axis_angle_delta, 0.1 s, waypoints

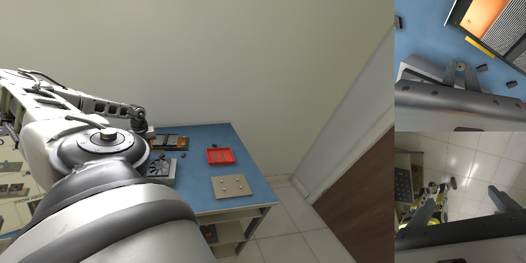R 280 -356 1143, 0 0 -100, 0 -100 0, 110. L 136 613 903, 0 0 -100, 97 -23 0, 18. Base. Head 57 36. Camera 87 74 1361, 44 68 -58, 84 -54 0

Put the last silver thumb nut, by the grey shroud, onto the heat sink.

right position: 0.0 0.0 -0.1
left position: 0.1 0.7 0.4; rotation: 0.00 0.00 1.00 15.1; gripper: 0.0
base: 0.0 0.0 0.0
head: -0.2 0.0
